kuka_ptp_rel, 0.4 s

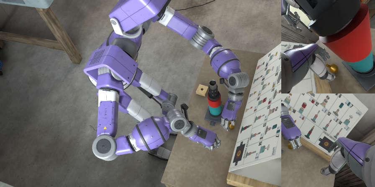R joints 57 73 -39 124 47 -66 49, 471 -292 185, 0 0 -100, 100 0 0, 43, tips 15 7 124, 15 86 125, 7 44 75, -10 40 66. L joints 75 5 -58 62 73 -65 -64, 515 -105 53, 10 -4 -99, 18 98 -3, 58, tips 15 -10 125, 24 -83 126, 6 -83 126, -10 -40 66. Torso joints 432. Base. Camera 709 -817 1527, -38 42 -82, 91 35 -23

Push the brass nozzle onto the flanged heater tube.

R: GRIP(43.3)
L: PTP_REL {A1 -1.08, A2 -2.65, A3 0.24, A4 -7.44, A5 0.53, A6 2.69, A7 -5.80}
L: GRIP(44.1)
L: SET_thumb({thumb_x 0.1, thumb_y -4.9, thumb_z 0.0})
L: SET_index({index_x 0.0, index_y 6.4, index_z 0.0})
L: SET_middle({middle_x 0.0, middle_y 7.4, middle_z 0.0})
